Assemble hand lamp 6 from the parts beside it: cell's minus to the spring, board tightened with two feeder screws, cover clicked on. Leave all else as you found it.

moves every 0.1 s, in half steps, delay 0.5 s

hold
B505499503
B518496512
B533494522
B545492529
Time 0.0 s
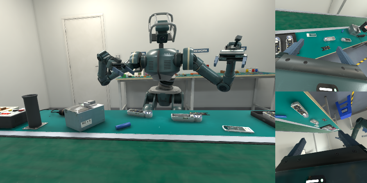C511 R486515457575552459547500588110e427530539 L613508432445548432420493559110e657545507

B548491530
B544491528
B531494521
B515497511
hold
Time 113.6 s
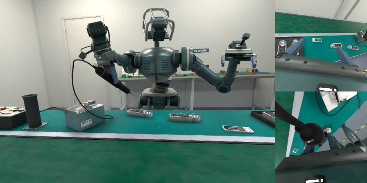C511 R468521404526595515445502584040e440483469 L615508417454548426413493549110e650545496

R411520552507536471500
R415520553506536469500
R416522555504536468500
R421528553499538467500
R433540550498536469500
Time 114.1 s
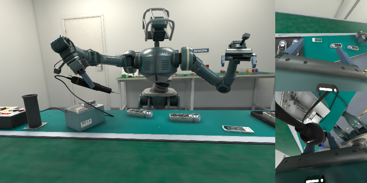C511 R441526414554583513475501597040e422491483 L615508417454548426413493549110e650545496

R456562535499522482500
R478584517
R495594504
R498594501
R500572500
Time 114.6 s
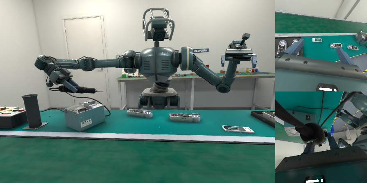C511 R421533427576565494507501600040e411499499 L615508417454548426413493549110e650545496

R500548500
R500528500
R500516500
R500506500
R500502500500502500518
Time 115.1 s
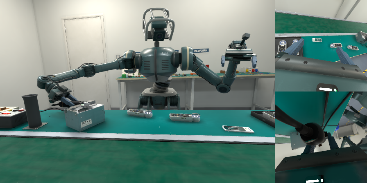C511 R414557432580558487516500599040e411511501 L615508417454548426413493549110e650545496

hold
R500500500500500500500
hold
hold
hold
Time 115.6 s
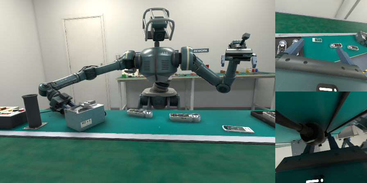C511 R414563432580558487516500599040e413513499 L615508417454548426413493549110e650545496

R500466500 L492514486503512497460
R500430500 L485532467507528494460
R501416502 L478546452509540489460
R501420502 L472554443511548487460
R500420500e488460510 L471556440510552485465
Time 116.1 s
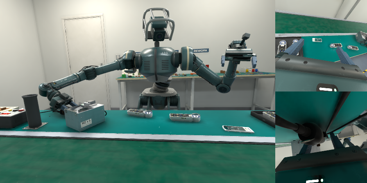C511 R414563432580558486517500599058e413513499 L615508417454548426413493549110e650545496

R500424500e491462507 L473558439508554483500
R500454500e499482502 L477556440506552484500e494452425
R500484500 L479556439504550484500e469468411
L477558440503552482500e447482400
L477560440501552481500e432486397
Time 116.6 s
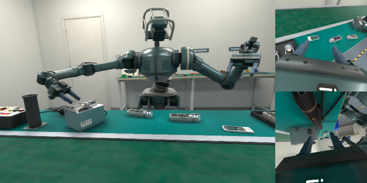C511 R414542432580558486517500599058e408504505 L609520404436560452437495578069e655535488

L477558438499552482500e419478396
L475556440499552482500
L480548450497548482500
L486540458496540485500
L488536464494534487500
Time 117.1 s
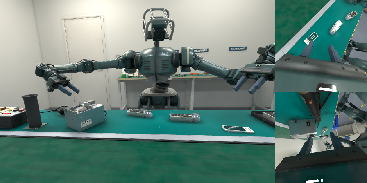C511 R414536432580558486517500599058e408502505 L603536388431572488480498598052e645526463

L491532474496522493500
L494528485499510496500
L498516492
L501506496
hold
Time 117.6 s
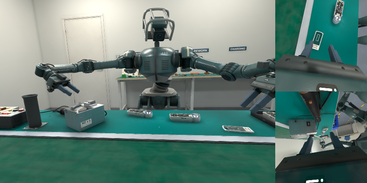C511 R414536432580558486517500599058e408502505 L599548375442581513522500598052e623514442

hold
hold
hold
hold
L488512503
